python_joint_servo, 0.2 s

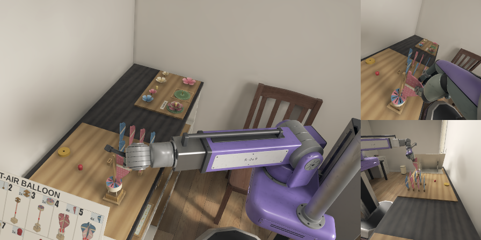R joints -34 92 65 -42 -96 124, 591 199 238, 34 0 -94, 7 -100 2, 0, tips 16 41 121, 23 55 121, 6 53 123, -8 29 64, -17 31 56. Torso joints 700. Base. Camera 279 830 1026, 17 -76 -63, -94 -32 13
arm.servo_j([-0.596, 1.609, 0.065, -0.735, -1.677, 2.158])
arm.gripper.move(0.000)
arm.move_thumb(0.016, 0.041, 0.121)
arm.move_index(0.023, 0.055, 0.121)
arm.move_middle(0.006, 0.053, 0.123)
arm.move_ring(-0.008, 0.029, 0.064)
arm.move_little(-0.017, 0.031, 0.056)
torso.move(0.700)
base.move(0.000, 0.000, 0.000)

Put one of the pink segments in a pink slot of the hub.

arm.servo_j([-0.596, 1.602, 0.065, -0.734, -1.672, 2.163])
arm.move_thumb(0.017, 0.051, 0.117)
arm.move_index(0.022, 0.050, 0.119)
arm.move_middle(0.005, 0.048, 0.120)
arm.move_ring(-0.008, 0.029, 0.063)
arm.move_little(-0.016, 0.031, 0.057)
